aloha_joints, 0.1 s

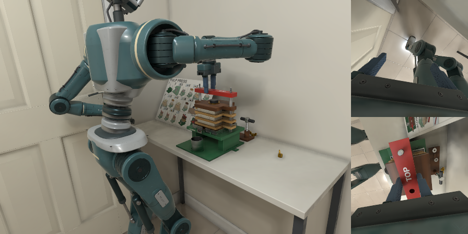R joints 87 32 -84 111 -91 95 -11, 402 -88 1032, 0 0 -100, 100 0 0, 36. L joints -49 19 3 124 -159 76 -156, 119 270 716, -3 -11 -99, 29 -95 9, 110. Torso joints 452. Base. Camera -377 -803 1239, 59 75 -30, 77 -63 -7
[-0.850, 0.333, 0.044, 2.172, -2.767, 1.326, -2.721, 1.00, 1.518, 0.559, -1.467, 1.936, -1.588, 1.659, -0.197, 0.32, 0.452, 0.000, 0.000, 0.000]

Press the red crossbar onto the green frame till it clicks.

[-0.849, 0.333, 0.043, 2.168, -2.768, 1.321, -2.723, 1.00, 1.522, 0.555, -1.461, 1.924, -1.572, 1.669, -0.204, 0.43, 0.453, 0.000, 0.000, 0.000]
